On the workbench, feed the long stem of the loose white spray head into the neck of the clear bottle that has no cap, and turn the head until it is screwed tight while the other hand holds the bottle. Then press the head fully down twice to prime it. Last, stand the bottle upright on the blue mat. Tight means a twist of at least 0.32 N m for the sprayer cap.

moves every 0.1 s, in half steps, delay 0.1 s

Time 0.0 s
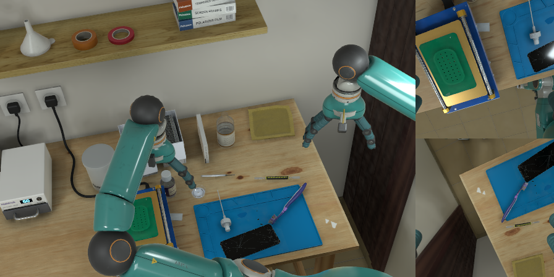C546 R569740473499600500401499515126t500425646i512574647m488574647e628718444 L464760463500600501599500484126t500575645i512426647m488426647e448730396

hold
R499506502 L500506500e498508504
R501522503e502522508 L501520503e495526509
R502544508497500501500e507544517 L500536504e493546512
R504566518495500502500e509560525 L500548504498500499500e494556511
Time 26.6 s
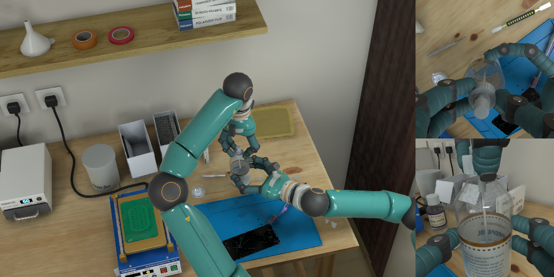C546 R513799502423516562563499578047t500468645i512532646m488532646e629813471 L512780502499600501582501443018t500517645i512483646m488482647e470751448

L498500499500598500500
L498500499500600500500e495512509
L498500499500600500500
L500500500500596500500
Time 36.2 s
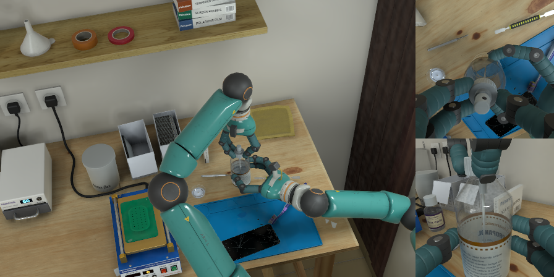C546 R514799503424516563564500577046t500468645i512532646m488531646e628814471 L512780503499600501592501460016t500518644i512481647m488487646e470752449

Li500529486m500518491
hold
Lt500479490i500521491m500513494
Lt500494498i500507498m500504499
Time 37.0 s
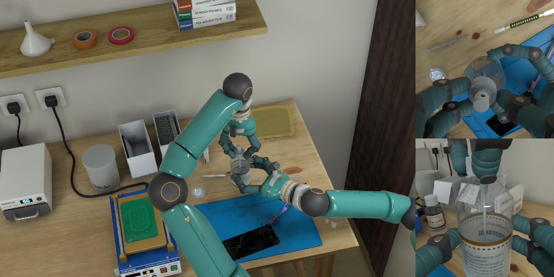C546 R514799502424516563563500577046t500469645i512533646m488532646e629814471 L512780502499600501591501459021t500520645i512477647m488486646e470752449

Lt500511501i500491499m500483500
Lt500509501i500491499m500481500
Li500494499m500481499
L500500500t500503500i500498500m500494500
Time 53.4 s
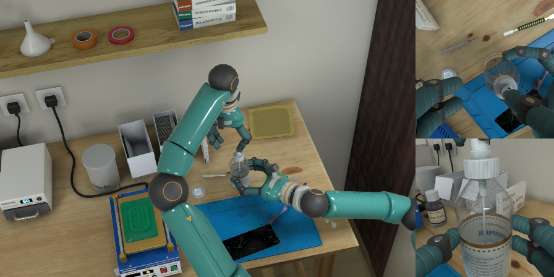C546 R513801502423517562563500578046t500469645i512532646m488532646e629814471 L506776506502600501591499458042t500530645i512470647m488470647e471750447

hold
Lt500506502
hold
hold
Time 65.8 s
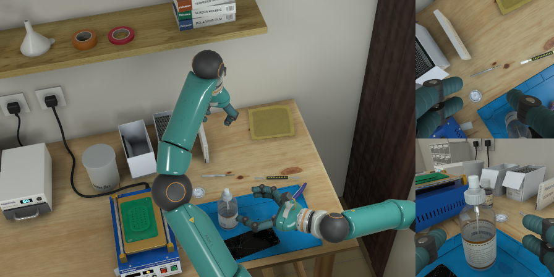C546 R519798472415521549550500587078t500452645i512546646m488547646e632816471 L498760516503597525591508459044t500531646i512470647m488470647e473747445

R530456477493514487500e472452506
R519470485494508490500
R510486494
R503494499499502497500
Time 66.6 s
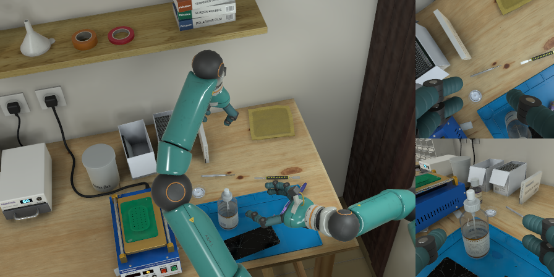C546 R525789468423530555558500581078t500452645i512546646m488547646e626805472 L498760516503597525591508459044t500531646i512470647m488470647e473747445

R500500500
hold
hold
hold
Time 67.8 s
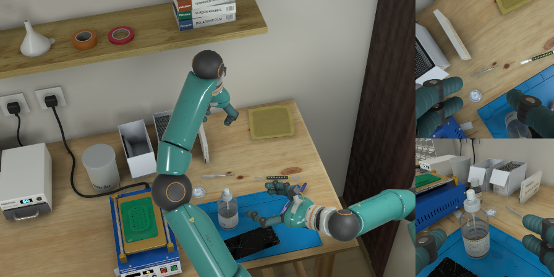C546 R525789468422530555558500581078t500452645i512546646m488547646e626805472 L498760516503597525591508459044t500531646i512470647m488470647e473747445

hold
hold
hold
hold
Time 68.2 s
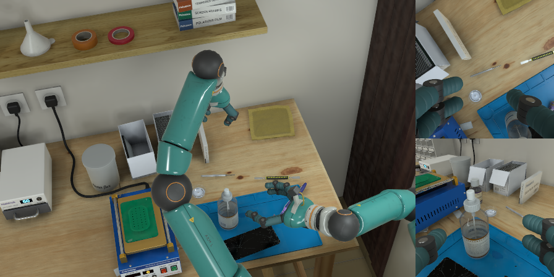C546 R525789468423530555558500581078t500452645i512546646m488547646e626805472 L498760516503597525591508459044t500531646i512470647m488470647e473747445

hold
hold
hold
hold
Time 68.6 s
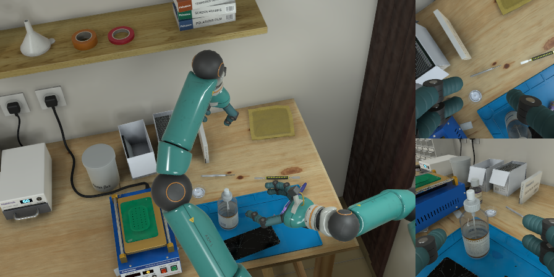C546 R525789468422530555558500581078t500452645i512546646m488547646e626805472 L498760516503597525591508459044t500531646i512470647m488470647e473747445

done
